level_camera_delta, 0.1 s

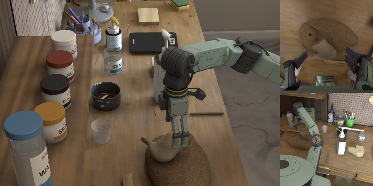R 98 903 1038, 0 100 0, 21 0 -98, 108. Base. Camera 1980, 0 59 81, 100 0 0

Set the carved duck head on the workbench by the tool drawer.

R487508497500499500500 B500500500
